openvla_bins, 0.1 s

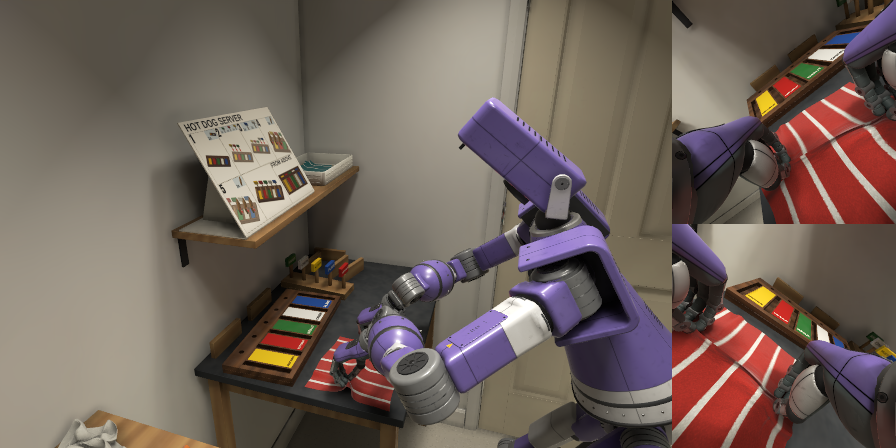R 99 354 1261, 2 94 35, -93 -11 35, 0, tips 15 33 124, 20 48 125, 4 47 125, -13 47 122. L 40 404 1119, 3 94 34, 93 10 -36, 0, tips 18 -51 119, 21 -65 124, 4 -58 123, -13 -61 122. Base. Camera 792, -2 -94 -34

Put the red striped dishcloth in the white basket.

128 127 128 128 128 128 0 128 128 128 128 128 128 128 128 128 128 128 128 128 127 128 128 128 128 0 128 128 128 128 128 128 128 128 128 128 128 128 128 128 128
